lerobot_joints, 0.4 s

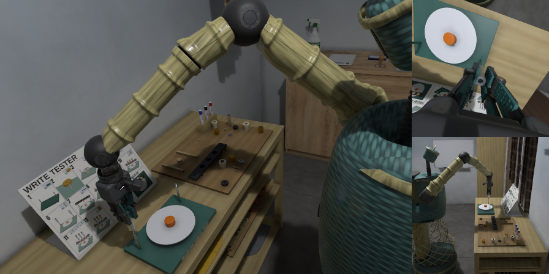R joints 137 -14 41 85 -21 -55 51, 696 251 180, 0 0 -100, -1 100 0, 15. Torso joints 540. Base. Camera 105 595 794, 51 -68 -53, -84 -52 -13
{"j1.pos": 137.3, "j2.pos": -14.4, "j3.pos": 40.6, "j4.pos": 84.5, "j5.pos": -21.5, "j6.pos": -55.4, "j7.pos": 51.5, "grip.pos": 13, "t1.pos": 539.8, "forward.pos": 0.0, "left.pos": 0.0, "turn_left.pos": 0.0}

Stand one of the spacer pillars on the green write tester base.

{"j1.pos": 136.5, "j2.pos": -14.3, "j3.pos": 40.7, "j4.pos": 84.9, "j5.pos": -22.4, "j6.pos": -54.6, "j7.pos": 52.2, "grip.pos": 0, "t1.pos": 539.6, "forward.pos": 0.0, "left.pos": 0.0, "turn_left.pos": 0.0}
